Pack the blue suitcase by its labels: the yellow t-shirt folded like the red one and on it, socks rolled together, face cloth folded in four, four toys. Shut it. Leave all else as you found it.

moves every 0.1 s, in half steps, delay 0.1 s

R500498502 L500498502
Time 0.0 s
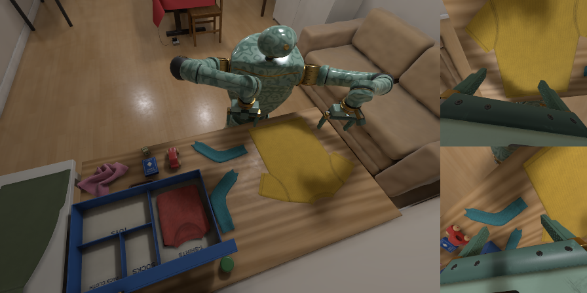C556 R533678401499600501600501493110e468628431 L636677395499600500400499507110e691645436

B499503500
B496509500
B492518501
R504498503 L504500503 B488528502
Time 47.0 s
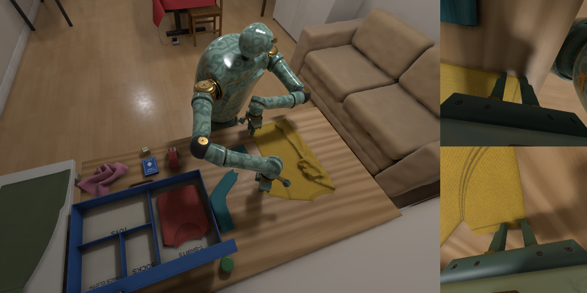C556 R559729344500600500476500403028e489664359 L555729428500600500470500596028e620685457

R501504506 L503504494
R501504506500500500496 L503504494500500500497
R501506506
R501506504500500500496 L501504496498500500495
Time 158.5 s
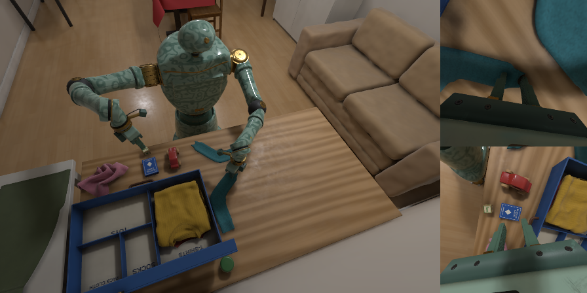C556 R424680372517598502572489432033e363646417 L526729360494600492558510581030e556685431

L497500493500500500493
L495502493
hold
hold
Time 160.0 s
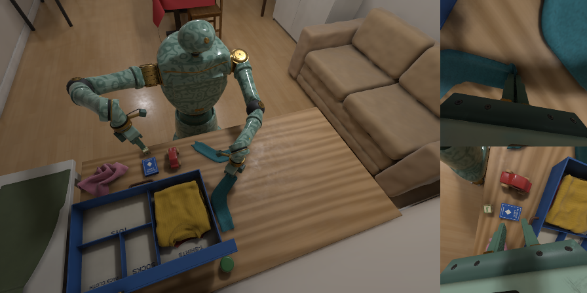C556 R424680372517598502572489432033e363646417 L525729358494599491558511581003e554685430

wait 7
L500506502
hold
L502504502
hold
hold
hold
hold
hold
hold
L500506502
hold
L502504502
hold
hold
hold
hold
hold
hold
L500506502
hold
L502504502
hold
hold
hold
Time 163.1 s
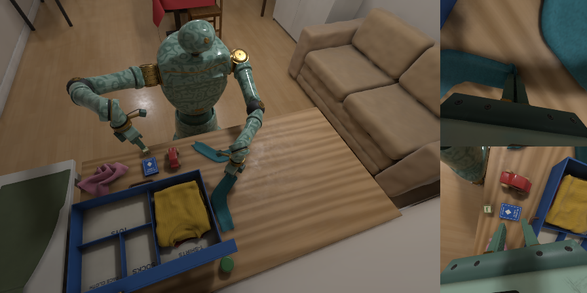C556 R424680372517598502572489432033e363646417 L525729358494599491558511581003e554685430

hold
hold
L500506502
hold
L502504502
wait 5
L500488500
L498466498498500500500
L497442495
L499426496496498499500
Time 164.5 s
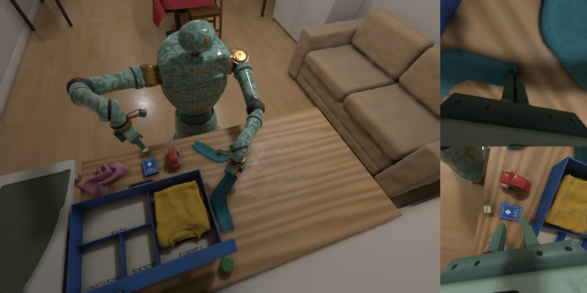C556 R424680372517598502572489432033e363646417 L525726358494599491558511580003e554683430

L498422500496496501500
L502422502496494501500
L505422507498490502500
L504422511500488502500
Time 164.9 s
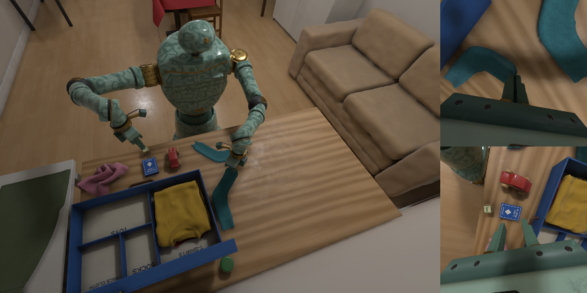C556 R424680372517598502572489432033e363646417 L525710357494599487556514581003e555675429

L505422515500488502500
L507424519498486502500
L508426522498484502500
L508428524500482502500
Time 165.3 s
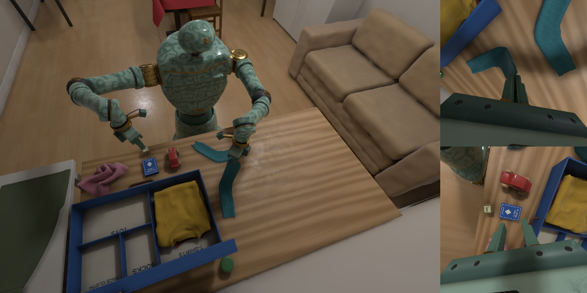C556 R424680372517598502572489432033e363646417 L525696360493599486549515586003e558666429

L508432526500476502500
L508434526500470502500
L507436528500468502500
L505438529502466502500
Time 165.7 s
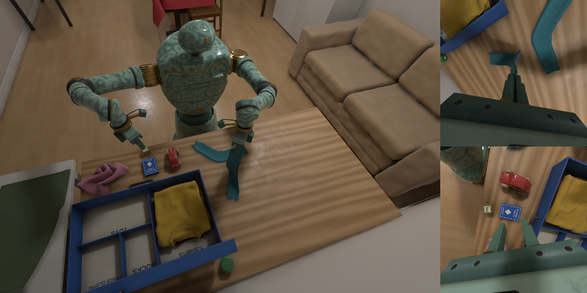C556 R424680372517598502572489432033e363646417 L527679365495598483532517593003e562656431

L506440532502466500500
L506442534500468500500
L506444534500468502500
L504448533502466502500
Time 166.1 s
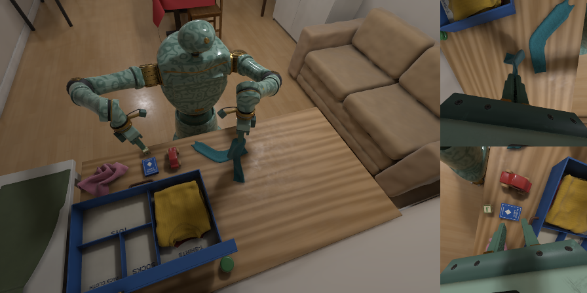C556 R424680372517598502572489432033e363646417 L528668371498599483512517598003e565644435

L502456533502466502500
L501464531500466502500
L501472529500466500500
L501476527502468500500
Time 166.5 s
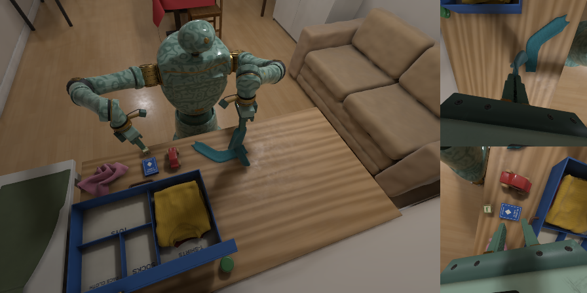C556 R424680372517598502572489432033e363646417 L529658378501598483484517597003e567634441

L499480526504468503500
L500482524504466503500
L500484524502466502500
L498484522502468502500
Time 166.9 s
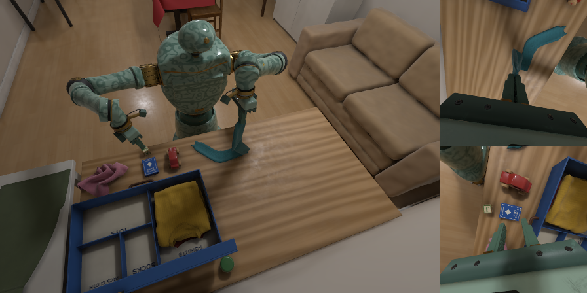C556 R424680372517598502572489432033e363646417 L529653384504599485460515591003e567627445

L498486522502468502500
L498488522504466503500
L501490518502470502500e501490508
L500492510500482502500
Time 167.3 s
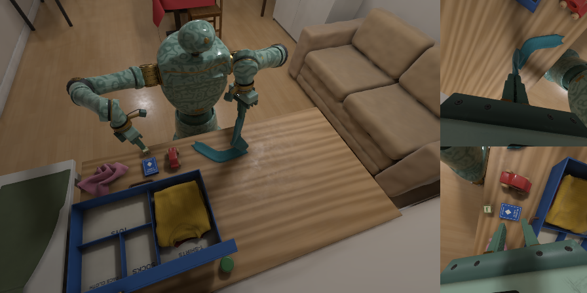C556 R424680372517598502572489432033e363646417 L528651388505599487442514580003e566622449

L501498504
L500500502500498500500
hold
hold
